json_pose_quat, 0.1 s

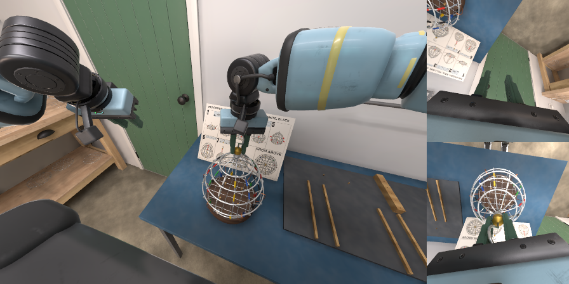R 481 53 294, 0 0 -100, -29 96 0, 22. L 408 344 372, 53 16 -84, -30 96 0, 32. Base. Head 18 40. Camera 162 26 584, 73 24 -64, 31 -95 0
{"right": {"position": [0.481, 0.053, 0.294], "rotation": [0.002, 0.147, -0.989, -0.001], "gripper": 0.022}, "left": {"position": [0.408, 0.344, 0.372], "rotation": [0.284, -0.144, 0.947, 0.041], "gripper": 0.032}, "base": [0.000, 0.000, 0.000], "head": [0.315, 0.699]}

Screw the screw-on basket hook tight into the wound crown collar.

{"right": {"position": [0.482, 0.053, 0.294], "rotation": [0.001, -0.083, -0.997, -0.001], "gripper": 0.000}, "left": {"position": [0.409, 0.344, 0.371], "rotation": [0.283, -0.144, 0.947, 0.041]}, "head": [0.316, 0.699]}
